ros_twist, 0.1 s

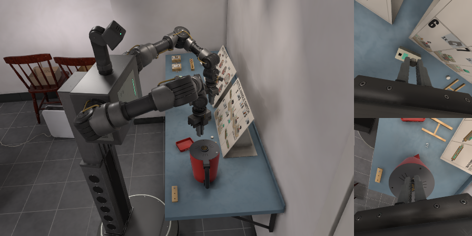R 450 47 247, -1 0 -100, 66 75 -1, 8. L 459 503 122, 0 0 -100, 58 -82 0, 16. Base. Camera 623 -1080 1219, -19 77 -61, 98 19 -7

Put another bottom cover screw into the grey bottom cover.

right_twist: {linear: {x: 0.025, y: 0.032, z: -0.090}, angular: {x: 0.03, y: -0.01, z: 0.33}}
right_gripper: {position: 0.007}
left_twist: {linear: {x: 0.000, y: 0.000, z: 0.000}, angular: {x: 0.00, y: 0.00, z: 0.00}}
left_gripper: {position: 0.009}
cmd_vel: {linear: {x: 0.000, y: 0.000}, angular: {z: 0.00}}
